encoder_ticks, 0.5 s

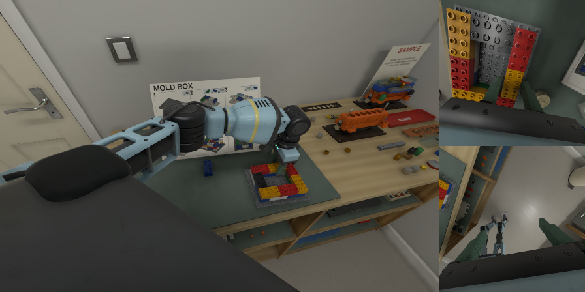R joints 129 68 -87 119 -71 106 -126, 368 -330 332, 0 0 -100, 0 -100 0, 110. L joints 92 12 -87 59 78 -83 0, 583 85 54, 0 0 -100, 74 67 0, 41. Torso joints 481. Base. Head 33 45. Camera 128 44 566, 59 38 -71, 54 -84 0
3511,2823,1059,3400,1246,3258,612,110,3096,2180,1058,2716,2939,1102,2044,41,481,0,0,2048,2424,2561

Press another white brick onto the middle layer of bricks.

3511,2821,1058,3400,1246,3258,614,110,3137,2257,1055,2832,2973,1067,2047,41,481,0,0,2048,2423,2561
